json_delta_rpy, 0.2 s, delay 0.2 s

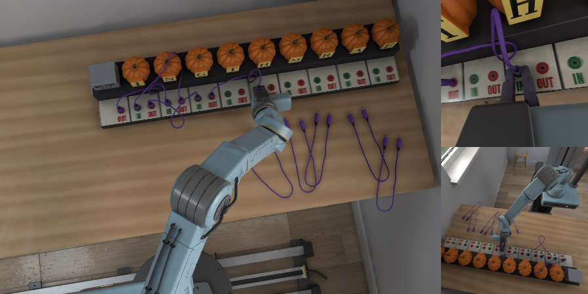R 653 -380 46, 78 0 -62, -1 -100 -2, 11. Base. Camera 332 -216 1200, 15 -3 -99, -17 -99 0

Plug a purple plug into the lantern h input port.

{"arm": {"position": {"x": 0.5, "y": 0.0, "z": 1.4}, "rotation": {"roll": -0.2, "pitch": -0.5, "yaw": 0.1}, "grip": 0.35}}
